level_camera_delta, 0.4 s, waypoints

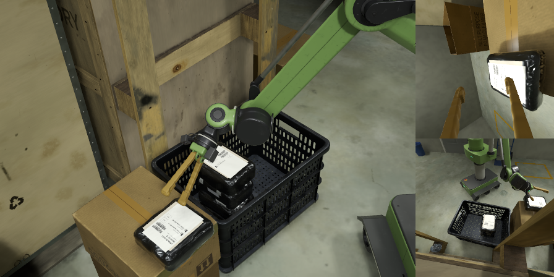R -149 1019 875, -52 50 -69, 31 86 40, 96. Camera 1614, -4 68 74, 100 6 0

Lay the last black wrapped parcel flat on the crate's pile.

R487532470489497507500
